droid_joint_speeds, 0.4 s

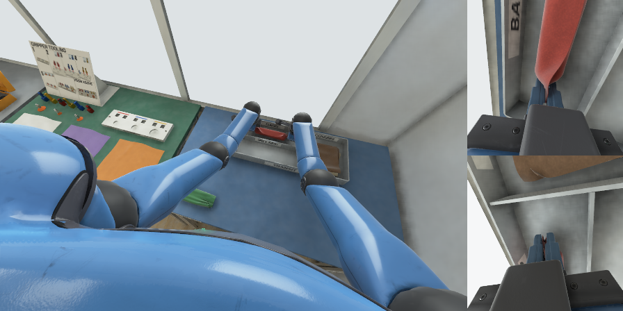R joints -11 43 41 -4 -64 102, 731 -105 36, 34 0 -94, -94 0 -34, 7. L joints -11 43 41 -4 -64 -78, 732 107 36, 34 -1 -94, -94 0 -34, 7. Torso joints 715. Base. Camera 96 20 805, 49 15 -86, 29 -96 0

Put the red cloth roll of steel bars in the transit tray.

[0.00, 0.04, -0.15, 0.00, 0.11, 0.01, 0.93, 0.00, 0.04, -0.15, 0.00, 0.11, 0.01, 0.95, 0.000, 0.000, 0.000, 0.000]
